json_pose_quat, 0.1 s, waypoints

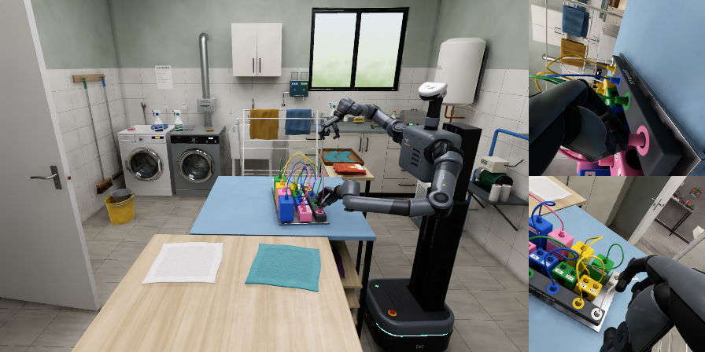R 518 -206 330, -3 14 -99, 100 2 -3, 31, tips 17 14 109, 27 79 110, 6 44 75, -13 40 67. L 621 152 82, 59 -20 -78, 9 98 -18, 0, tips 14 -38 124, 24 -48 124, 6 -51 125, -13 -51 122. Base. Camera 956 1526 736, -4 -94 -34, -100 4 0
{"right": {"position": [0.518, -0.206, 0.330], "rotation": [0.062, -0.700, -0.710, -0.040], "gripper": 0.031, "thumb": [0.017, 0.014, 0.109], "index": [0.027, 0.079, 0.110], "middle": [0.006, 0.044, 0.075], "ring": [-0.013, 0.040, 0.067]}, "left": {"position": [0.621, 0.152, 0.082], "rotation": [0.315, 0.014, 0.944, -0.102], "gripper": 0.000, "thumb": [0.014, -0.038, 0.124], "index": [0.024, -0.048, 0.124], "middle": [0.006, -0.051, 0.125], "ring": [-0.013, -0.051, 0.122]}, "base": [0.000, 0.000, 0.000]}

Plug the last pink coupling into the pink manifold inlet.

{"right": {"position": [0.519, -0.205, 0.330], "rotation": [0.063, -0.695, -0.715, -0.041], "thumb": [0.017, 0.014, 0.110], "middle": [0.006, 0.044, 0.074], "ring": [-0.013, 0.040, 0.066]}, "left": {"position": [0.621, 0.152, 0.085], "rotation": [0.312, 0.013, 0.944, -0.103], "gripper": 0.032, "thumb": [0.017, -0.021, 0.124], "index": [0.026, -0.072, 0.126], "middle": [0.006, -0.074, 0.125], "ring": [-0.015, -0.071, 0.121]}}
